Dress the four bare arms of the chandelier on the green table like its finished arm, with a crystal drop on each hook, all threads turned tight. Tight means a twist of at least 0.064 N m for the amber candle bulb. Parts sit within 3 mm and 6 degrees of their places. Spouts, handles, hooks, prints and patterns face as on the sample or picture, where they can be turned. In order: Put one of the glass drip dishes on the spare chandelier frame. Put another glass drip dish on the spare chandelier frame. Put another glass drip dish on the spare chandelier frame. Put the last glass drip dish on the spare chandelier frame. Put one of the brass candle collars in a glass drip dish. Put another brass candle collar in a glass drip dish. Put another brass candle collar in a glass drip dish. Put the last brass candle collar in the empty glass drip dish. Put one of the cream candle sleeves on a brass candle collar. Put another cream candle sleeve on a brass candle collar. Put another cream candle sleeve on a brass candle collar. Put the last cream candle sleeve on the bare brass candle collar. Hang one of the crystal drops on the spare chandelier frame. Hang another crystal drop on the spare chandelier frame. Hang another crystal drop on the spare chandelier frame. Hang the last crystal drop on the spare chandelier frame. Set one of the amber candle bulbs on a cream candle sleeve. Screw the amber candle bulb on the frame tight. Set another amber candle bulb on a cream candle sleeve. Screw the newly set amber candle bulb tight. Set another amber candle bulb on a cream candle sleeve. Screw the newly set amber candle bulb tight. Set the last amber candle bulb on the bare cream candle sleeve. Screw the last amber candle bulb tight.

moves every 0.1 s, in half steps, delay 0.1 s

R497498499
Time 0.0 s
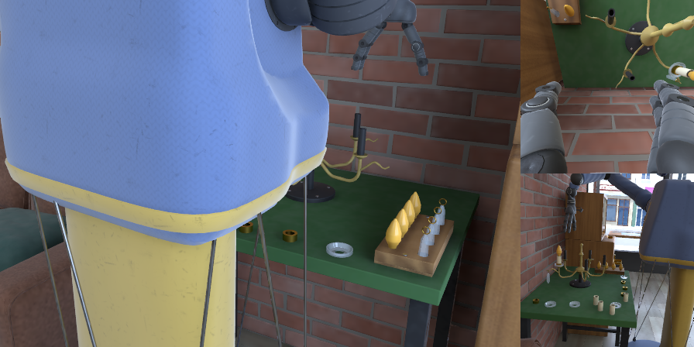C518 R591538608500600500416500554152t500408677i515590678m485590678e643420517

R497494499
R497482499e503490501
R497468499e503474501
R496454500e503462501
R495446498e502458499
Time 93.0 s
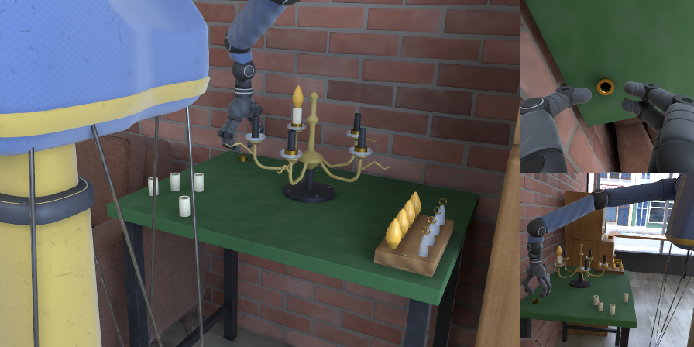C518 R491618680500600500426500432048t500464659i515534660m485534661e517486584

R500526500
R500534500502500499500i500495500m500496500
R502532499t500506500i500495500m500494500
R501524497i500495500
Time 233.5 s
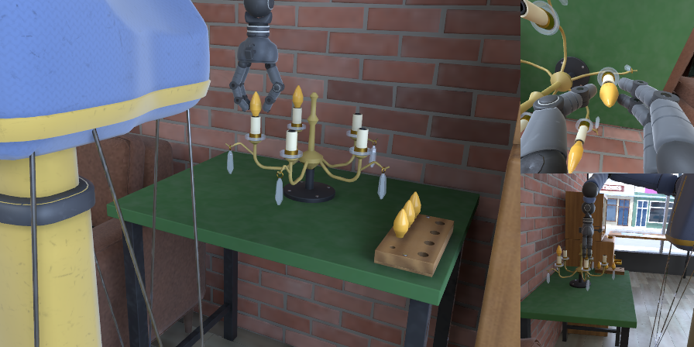C518 R503566607500600500403500526036t500470677i515528678m485529678e579430548

R498498501500400500500
R497498502500400500500e487474505
R497498502501400502500e484472504
R498496504501402502500
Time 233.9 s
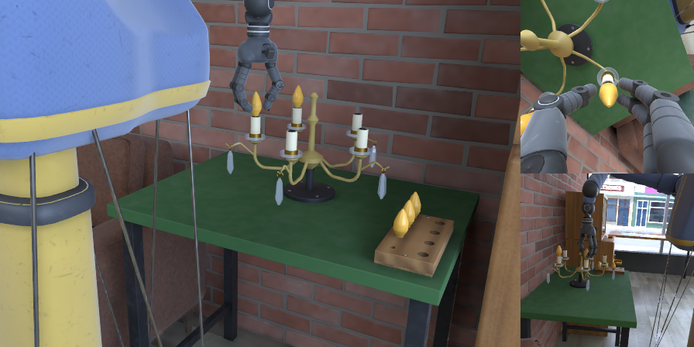C518 R503565607500600500411500454036t500470677i515528678m485529678e575424550

R498498501500402500500e482472505
R496498500500400500500
R497496502502400499500e478468506
R497498502503400501500
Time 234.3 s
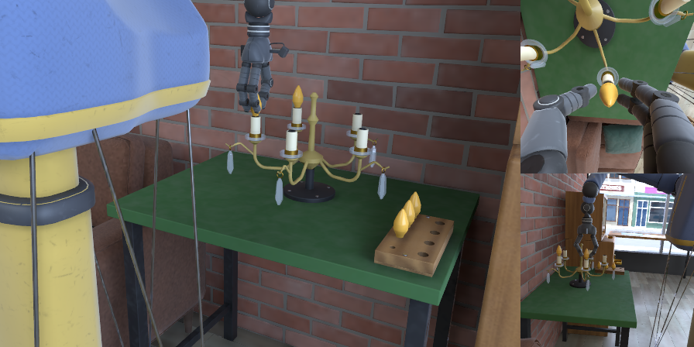C518 R503565608500600500464500407036t500470677i515528678m485529678e571417551

R494498501500400500500e476470507
R496498500500400500500
R494496501500400500500e473470509
R495496498500400500500
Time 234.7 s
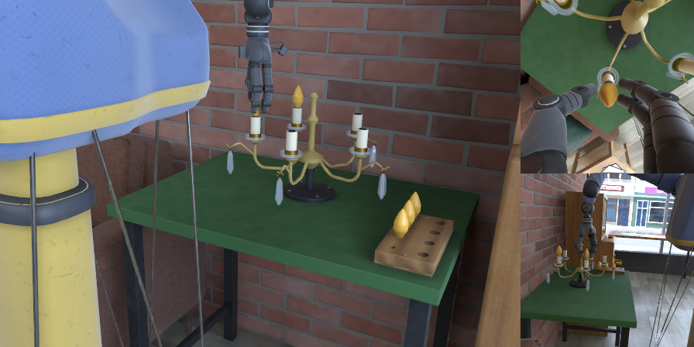C518 R502565608500600500536500407036t500470677i515528678m485529678e565410552

R495498498500398500500e470468508
R495498498501396502500
R495496498501396502500e467470507
R496496498500396500500
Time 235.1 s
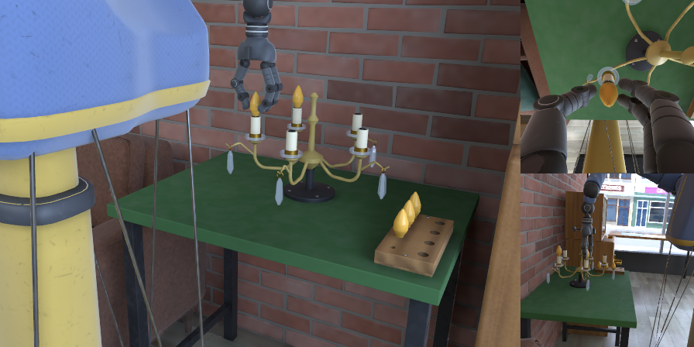C518 R502565608500600500590500456036t500470677i515528678m485529678e559403554

R496498498500394500500
R496498498500400500500
R496496498501416502500e500502500
R496498498500438500500e529524495
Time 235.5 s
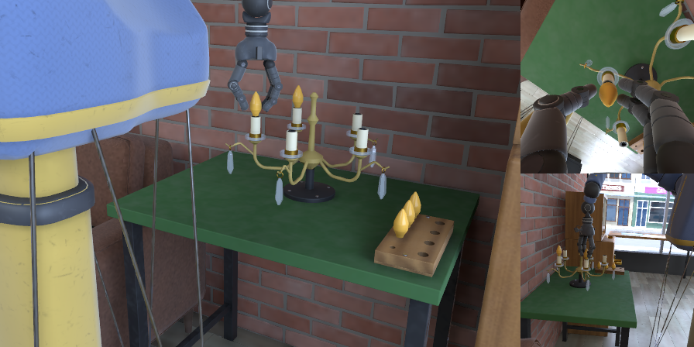C518 R501565608500600500596500528036t500470677i515528678m485529678e551396555

R499498498500468500500
R497500499500490500500
hold
hold
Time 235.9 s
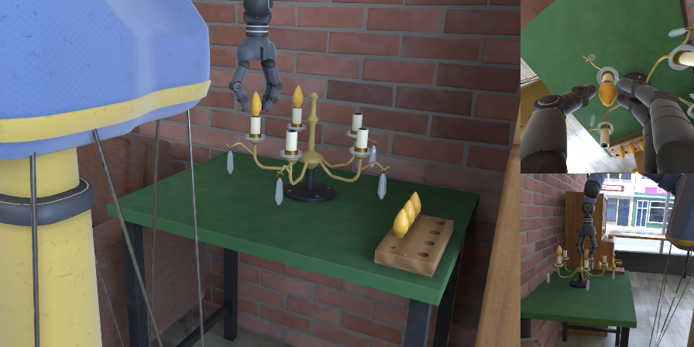C518 R502565608500600500588500548035t500470677i515528678m485529678e554399555

hold
Rt500501500i500498500m500498500
R499498498500504500500t500506500i500494500m500494500e517516497
R499498498500506500500e528526496
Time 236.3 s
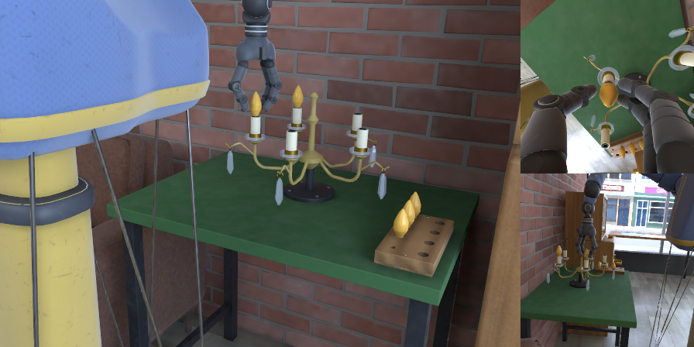C518 R501565608500600500588500548034t500471677i515527678m485528678e554399555

R497498499500510500500t500506500i500494500m500494500e529530495
R496498500500518500500t500506500i500494500m500494500e532536496
R496498500500536500500t500500499i500494500m500499500e551558492
R498498501499554498500t500503499i500498499m500497499e549560493
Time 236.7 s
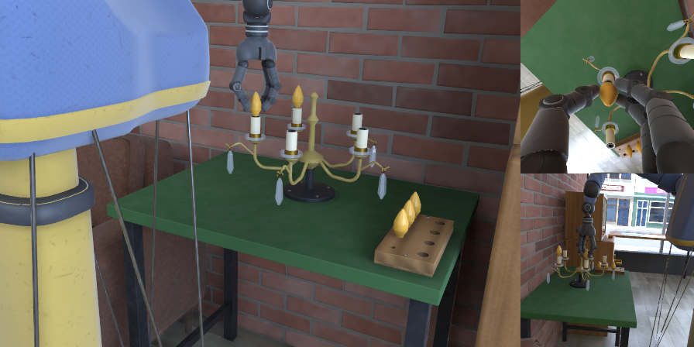C518 R501565608500600500593500538023t500476677i515521679m485523679e560404553

R498500501499576498500t500507497i500496497m500494497
R497500502499592498500t500512496i500494497m500491497
R498498501500600500500t500512496i500493498e525538495
R500498500502602499500i500493498m500491497
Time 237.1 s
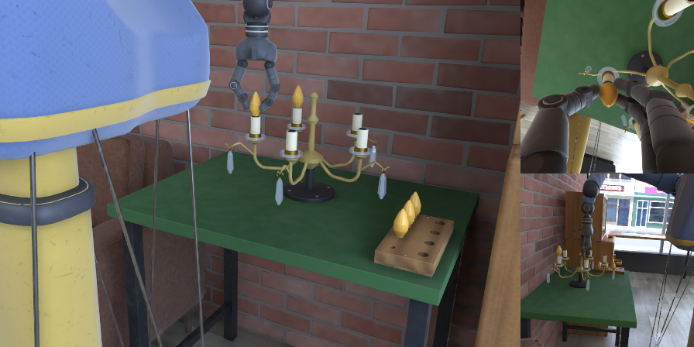C518 R502566608500600499598500480021t500477676i515520678m485522678e568415552

R500498500501602497500
R500498500499602498500e520536495
R500498500500602500500
R500498500500600500500
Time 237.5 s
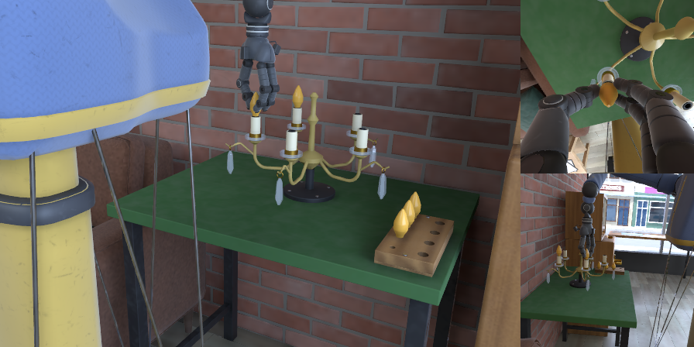C518 R502566608500600500558500419021t500477676i515520678m485522678e573422551

R500498500500600500500e518532495
R501498497499602498500
R499498498499602498500
R499498498499602498500e518532492
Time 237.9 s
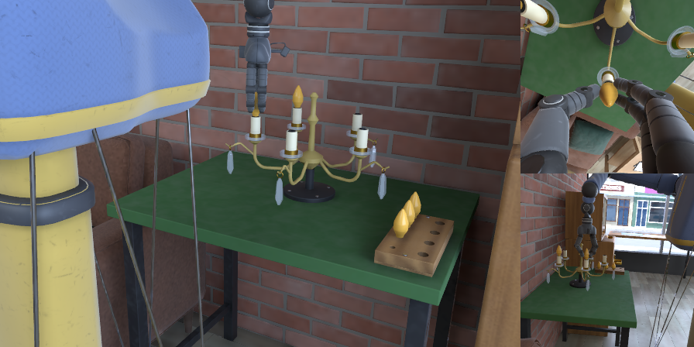C518 R503566608500600500488500401021t500478676i515520678m485522678e577428549

R500498496500600500500e510520494
R498498497500594500500e505510497
R498498497499590498500
R498498497499594498500e511526496
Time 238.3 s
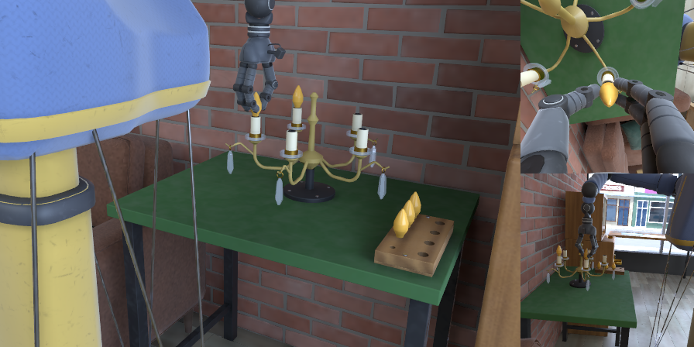C518 R503566608500600500426500432021t500478676i515520678m485522678e580432548

R498498497500598500500
R498498497500596500500e512526493
R496498498499592498500
R495498498499586498500
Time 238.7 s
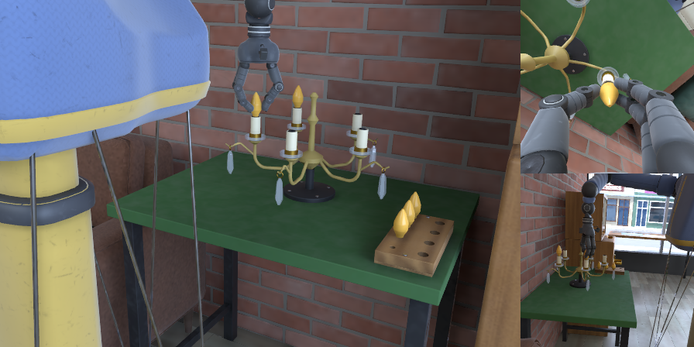C518 R503566607500600500400500496021t500478676i515520678m485523678e582438547

R495498498500580500500t500508497e506522499
R495498498500574500500t500506498i500495498m500492498e495488503
R495498498500570500500t500507498e491482505
R496498500500564500500t500508498m500489497
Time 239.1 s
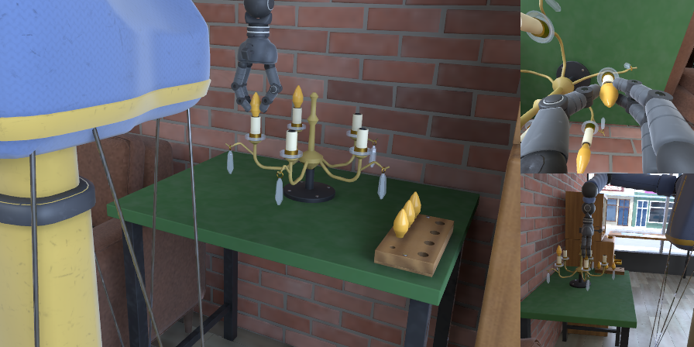C518 R502566606500600500414500550021t500478676i515518677m485524679e582440547

R498498501500558500500t500509497i500497499m500488496
R498498501500544500500t500510496i500497499
R498498501499528498500e502502499
R499498503499520498500
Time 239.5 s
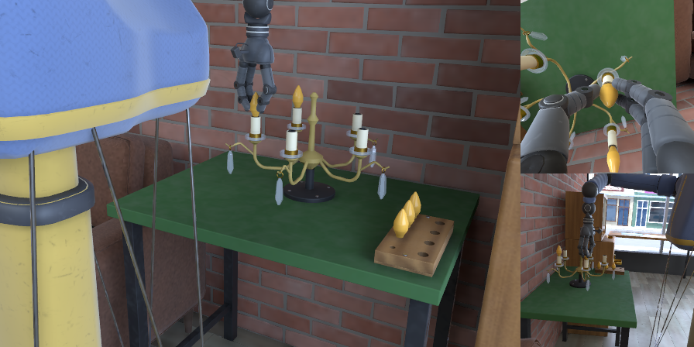C518 R502566606499600500437500578020t500478676i515517677m485524679e583441547

R497498499500492500500
hold
hold
hold
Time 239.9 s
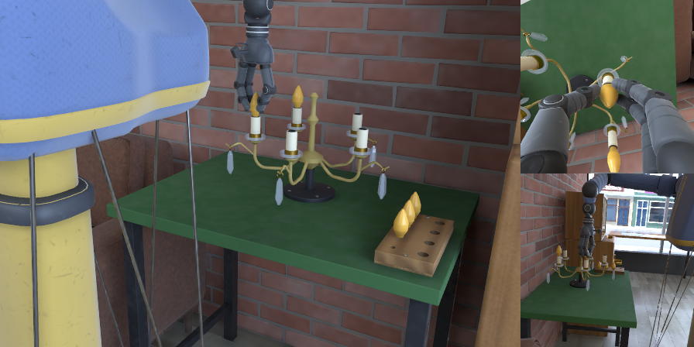C518 R502566606499600500436500577020t500478676i515517677m485524679e583440547

hold
R498498501500508500500
R498498501500518500500
R497498499500524500500
R498498501499524498500i500499500m500486496e496492505
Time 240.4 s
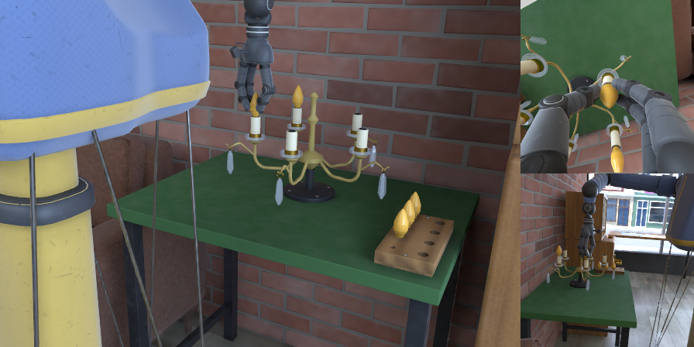C518 R502566606499600500441500581020t500478676i515516677m485524679e583441547

R498498501499522498500e493476504
R498498501502520499500e492476502
R500498500502512499500
Rt500509497i500502501m500485495
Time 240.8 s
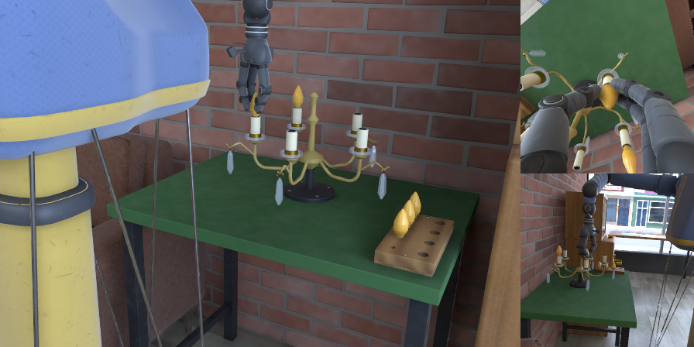C518 R501566606499600500455500589019t500479676i515515676m485525679e582438547

R501498502
hold
Rt500507498i500501500m500488496
Rt500502499i500500499m500496499
R500494500t500499500i500500499m500501500
R500484500t500498500i500501500m500503500
R500470500t500497500i500502500m500503500
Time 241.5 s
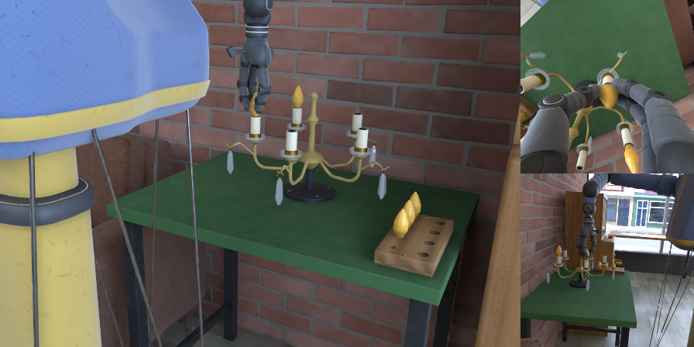C518 R501566606499600500456499590022t500477676i515517677m485525679e582437547

R497446499t500496500i500503500m500504500
R497426499t500488500i500515500m500510500
R501424497t500486500i500520500m500511499e504450482
R506438490i500516501
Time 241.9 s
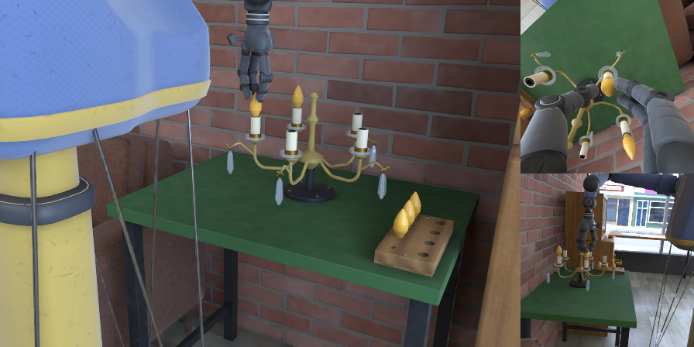C518 R502556606499600501456499590032t500472676i515523677m485531679e582431545

R523464476498496501500t500494500m500504499
R545488461498492501500
R563504446500488500500e551500436
R574510435499484498500e559500425
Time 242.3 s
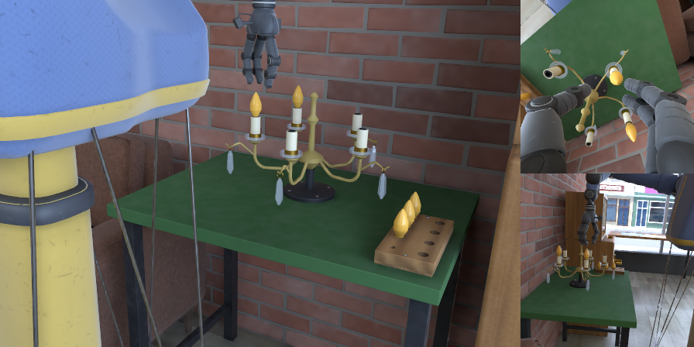C518 R507547602499600500454499589055t500461676i515538678m485539678e587425538

R577514429499482498500e560508420
R578518431500480500500e559512414
R578522431500478500500e557514410
R578524431499476498500e553516410
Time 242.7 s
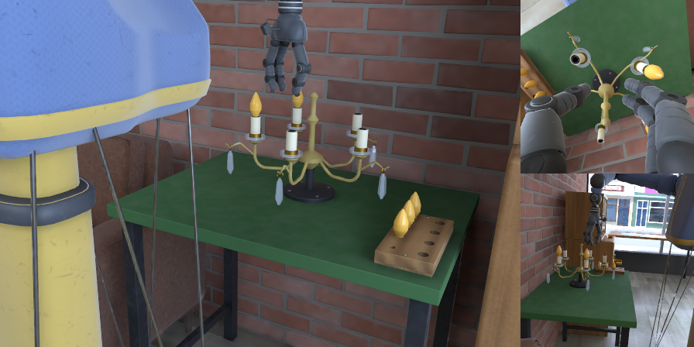C518 R524551588499600501443499582055t500461676i515538678m485539678e599426521

R579526432499476498500e548520411
R577528433499476498500e546522407
R575532434499476498500e541524410
R573536434499476498500e538526409
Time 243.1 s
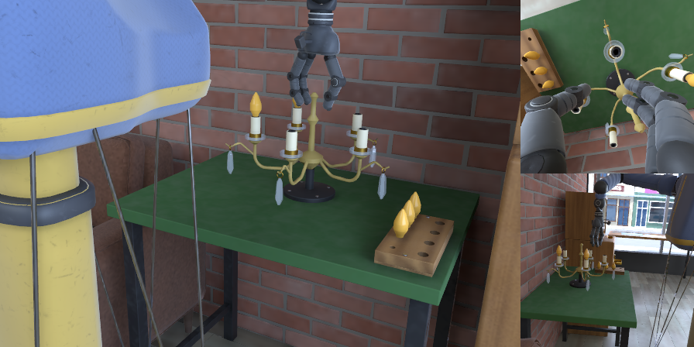C518 R541557573499600500429499571055t500461676i515538678m485539678e610429501

R574538435499476498500e536532409
R574542435499476498500e531532409
R572546436500476500500e528532404
R570548437500476500500e522534409
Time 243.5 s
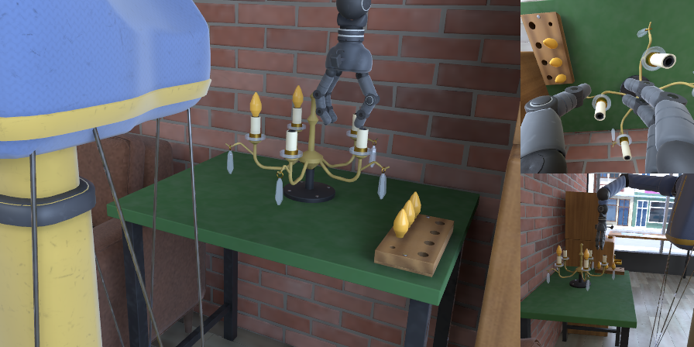C518 R558566559500600500418500557056t500461676i515538678m485539678e617435482

R570550437499476498500e521540410
R569550438501476497500e520562401
R569552438501476497500e516562402
R568554438499478498500e510544412
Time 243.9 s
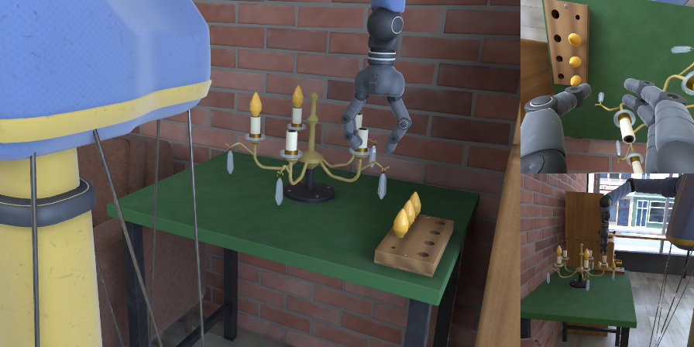C518 R573577546500600500409500541056t500461676i515538678m485539678e622444463

R565552445499480498500e505548419
R557548450502482499500e501556417
R545544458502486499500
R532538471501490497500
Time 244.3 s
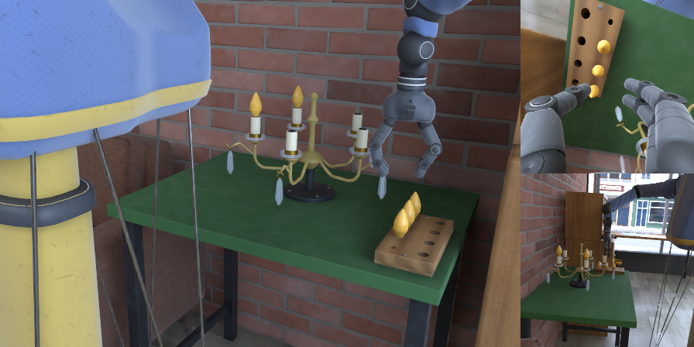C518 R588589534500600500404500526056t500461676i515538678m485539678e623454445

R514528485499492498500
R502520495
hold
R497500499
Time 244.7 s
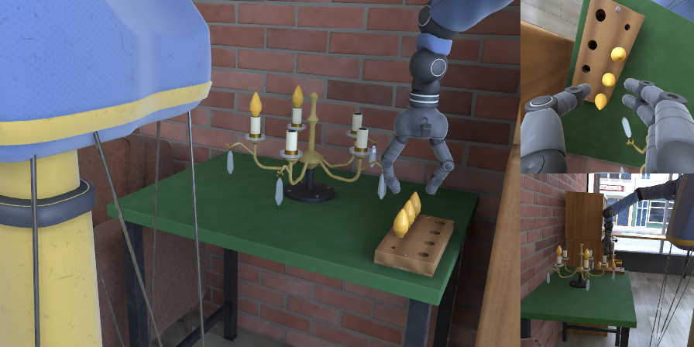C518 R592596530500600500402500520056t500461676i515538678m485539678e623458441

hold
hold
R496516500t500505500i500495500m500495500
R496534500
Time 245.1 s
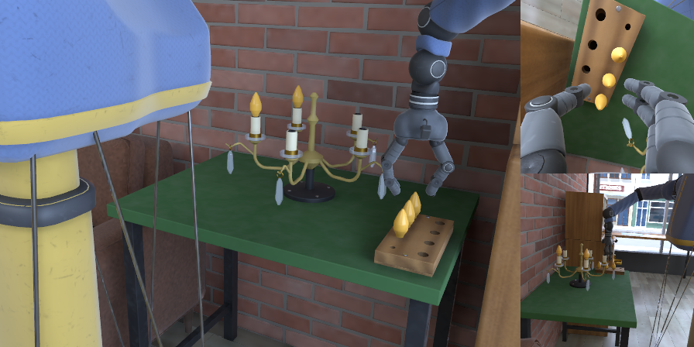C518 R592596530500600500402500521056t500461676i515538678m485539678e623458441

R496544500i500495500
R496544500502498499500t500505500i500495500m500495500e500520512
R497542499t500505500i500495500m500495500e500518512
R496536500t500505500i500495500e500516512
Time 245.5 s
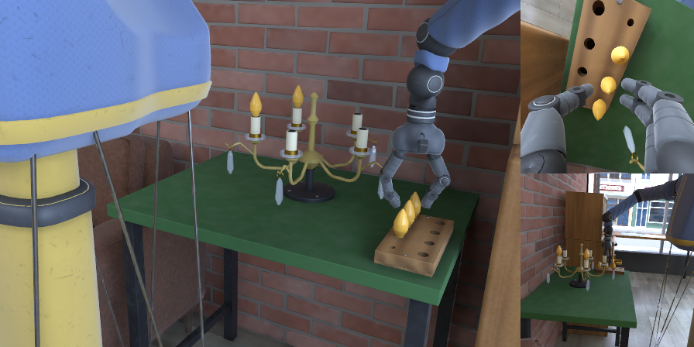C518 R592605530500600499402500520045t500466676i515533678m485533678e623462444

R495528498t500505500i500495500m500495500
R497516499t500505500i500495500m500495500
R499506498t500505500i500495500
Rt500505500i500495500m500496500
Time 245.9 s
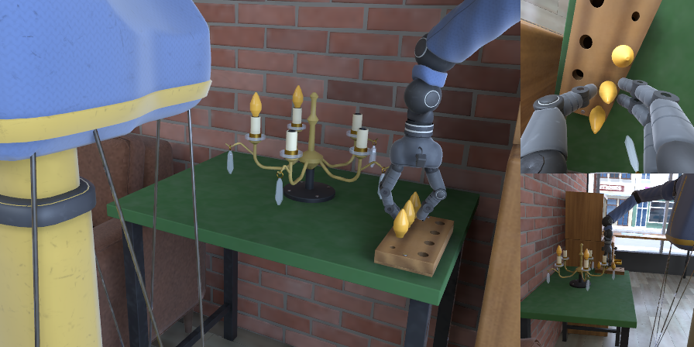C518 R592612531500600500402500520032t500472676i515527678m485528678e623465447

Rt500504500i500495500m500496500
Rt500504500i500495500m500496500
Rt500499500i500495500m500500501
Rt500501500i500499500m500499500
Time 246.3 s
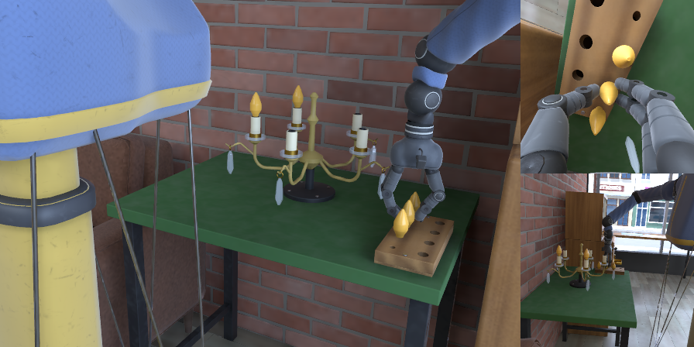C518 R592612530500600500402500520024t500477677i515522678m485524678e623465447

Rt500505499i500498499m500497499
Rt500508497i500497498m500495498
Rt500506498m500496499
Rt500506498i500495499m500495499
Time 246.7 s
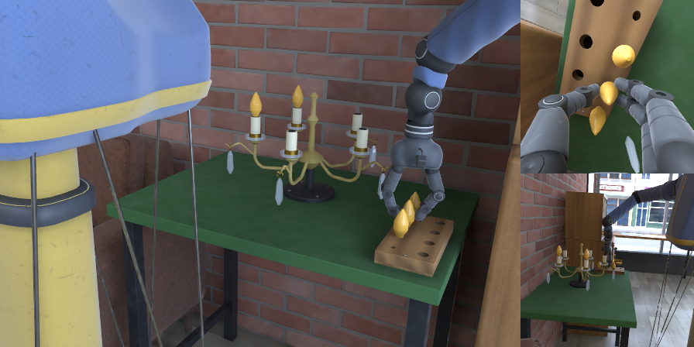C518 R592612531500600500402500520022t500478677i515521678m485524678e623465447

hold
Rm500495498
Ri500495498
R497488499m500495498
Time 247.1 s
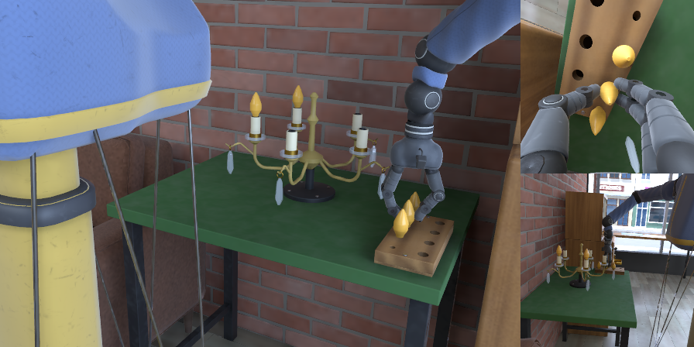C518 R592612531500600500402500520022t500478676i515521678m485523678e623465446

R497476499t500506498
R497466499
R497458499500498500500t500507498
R497438506500488500500
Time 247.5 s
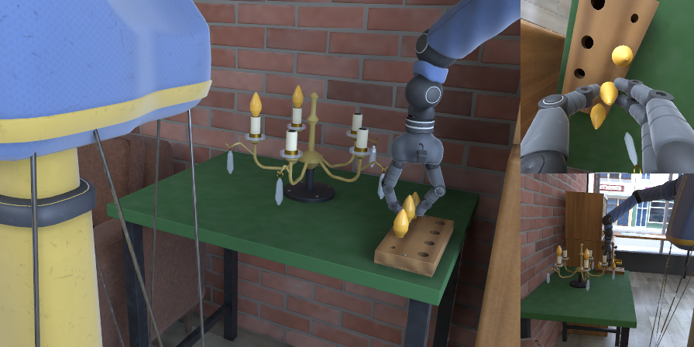C518 R592608530500600500402500520022t500478676i515520678m485523678e623464445

R494420515500476500500i500495498e501464497
R489412538498460501500t500507497i500494498m500494498e501452522
R484412562498444501500t500508497
R482416582499426498500
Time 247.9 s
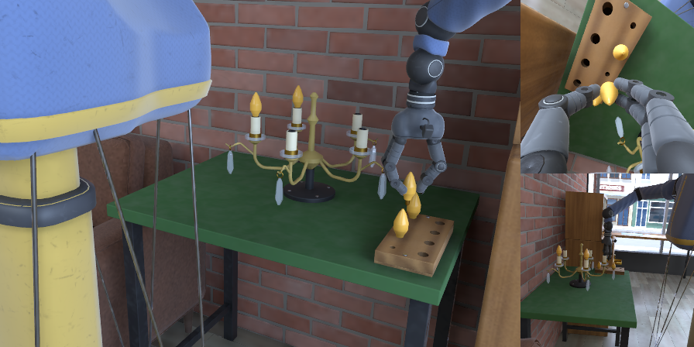C518 R591593534500600501400500503021t500478676i515520678m485523678e623456444

R481426589499414498500e496460578
R480428594500408500500e490452588
R480432594498404501500e489452587
R479434597500404500500e483454592
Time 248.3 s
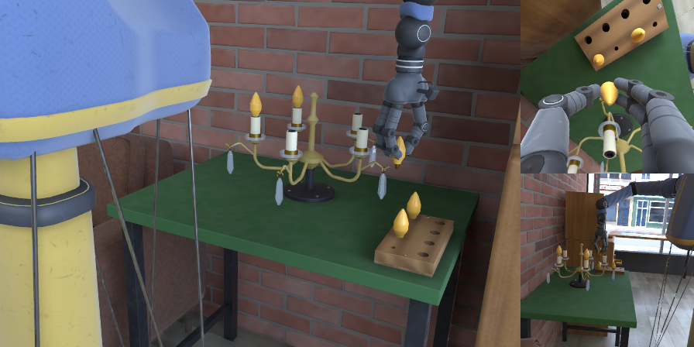C518 R588578552500600500416500446021t500478676i515520678m485523678e622446461

R477440598500404500500e481456591
R477446602500404500500e475458594
R478450604500404500500e471460595
R478456607502404499500e466462595
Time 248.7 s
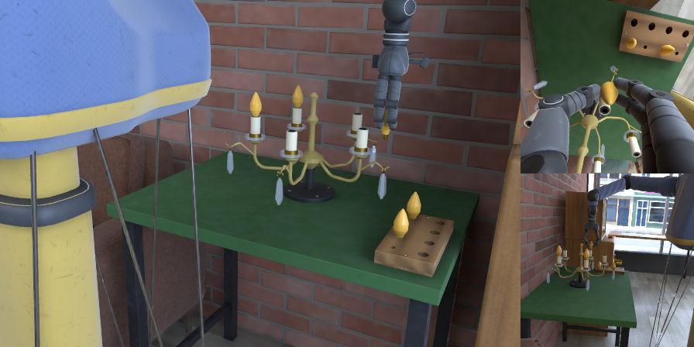C518 R584565573500600500471500404021t500478676i515520678m485523678e618436481

R476462608502404499500e461466598
R476466608502402499500e457468598
R476472608500404500500e452472598
R477478605501408502500e448476596
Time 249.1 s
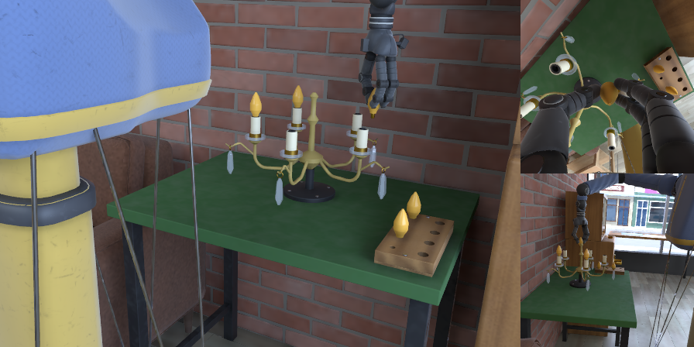C518 R579557596500600500541499409021t500478676i515520678m485523678e609427502

R477484598503416501500
R484492581502428499500
R486502561502444499500
R491512533502462499500
